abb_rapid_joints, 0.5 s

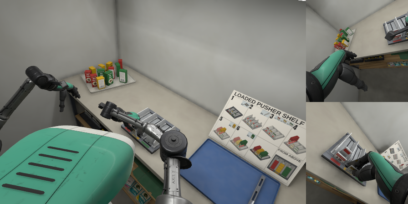R joints 107 -6 -94 71 57 -104 94, 560 81 85, 1 -19 -98, 91 -41 9, 0, tips 18 40 124, 24 55 126, 6 54 126, -11 43 56, -22 42 51. L joints 57 74 -9 113 75 -97 24, 481 377 228, 0 0 -100, -100 0 0, 96, tips 15 12 123, 21 -106 124, 4 -106 125, -13 -107 122, -28 -104 102. Torso joints 189. Base. Camera -56 -194 772, 77 22 -60, 32 -95 6
T_ROB_R: MoveAbsJ [107.2,-5.6,-94.0,71.3,56.7,-103.5,94.0], vmax, fine, tool0;
T_ROB_R: g_MoveTo 0.0;
T_ROB_R: Set_thumb [18.2,39.9,123.8];
T_ROB_R: Set_index [24.1,55.4,126.4];
T_ROB_R: Set_middle [6.0,54.2,125.8];
T_ROB_R: Set_ring [-10.5,43.3,55.8];
T_ROB_R: Set_little [-22.0,42.0,51.0];
T_ROB_L: MoveAbsJ [57.0,73.8,-8.6,112.6,75.4,-96.6,24.3], vmax, fine, tool0;
T_ROB_L: g_MoveTo 96.0;
T_ROB_L: Set_thumb [15.1,12.0,123.1];
T_ROB_L: Set_index [21.1,-105.7,124.2];
T_ROB_L: Set_middle [4.0,-106.2,125.3];
T_ROB_L: Set_ring [-12.5,-106.9,121.5];
T_ROB_L: Set_little [-28.1,-104.4,102.2];
Set_torso [188.7];
Set_base [0.0,0.0,0.0];

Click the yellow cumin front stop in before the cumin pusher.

T_ROB_R: MoveAbsJ [106.1,-2.7,-93.7,70.8,56.1,-98.6,88.3], vmax, fine, tool0;
T_ROB_R: Set_thumb [19.4,51.9,119.3];
T_ROB_R: Set_index [22.3,46.6,123.3];
T_ROB_R: Set_middle [5.5,47.5,122.5];
T_ROB_R: Set_ring [-10.7,43.5,55.5];
T_ROB_R: Set_little [-21.4,41.3,51.3];
T_ROB_L: MoveAbsJ [57.2,73.6,-8.8,112.5,75.2,-96.7,24.3], vmax, fine, tool0;
Set_base [0.0,-0.1,0.0];
